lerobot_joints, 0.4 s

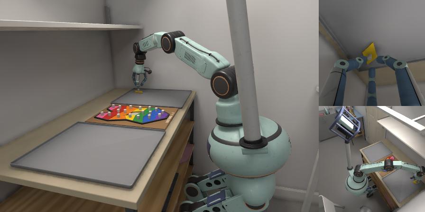R joints 39 51 43 8 66 -81, 553 -443 65, 16 -11 -98, 75 66 5, 26, tips 0 -21 146, 18 11 147, -18 11 147. Torso joints 154. Base. Camera -13 917 404, 28 -90 -33, -96 -28 -4
{"j1.pos": 38.7, "j2.pos": 51.0, "j3.pos": 43.4, "j4.pos": 8.3, "j5.pos": 65.5, "j6.pos": -81.0, "grip.pos": 19, "thumb_x.pos": 0.0, "thumb_y.pos": -21.0, "thumb_z.pos": 146.3, "index_x.pos": 18.2, "index_y.pos": 10.5, "index_z.pos": 146.7, "middle_x.pos": -18.5, "middle_y.pos": 11.0, "middle_z.pos": 146.5, "t1.pos": 153.8, "forward.pos": 0.0, "left.pos": 0.0, "turn_left.pos": 0.0}

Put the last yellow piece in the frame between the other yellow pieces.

{"j1.pos": 39.2, "j2.pos": 53.5, "j3.pos": 38.7, "j4.pos": 8.5, "j5.pos": 66.7, "j6.pos": -80.9, "grip.pos": 19, "thumb_x.pos": 0.0, "thumb_y.pos": -20.6, "thumb_z.pos": 146.4, "index_x.pos": 18.8, "index_y.pos": 11.0, "index_z.pos": 146.8, "middle_x.pos": -18.5, "middle_y.pos": 11.1, "middle_z.pos": 146.5, "t1.pos": 153.8, "forward.pos": 0.1, "left.pos": 0.0, "turn_left.pos": 0.0}
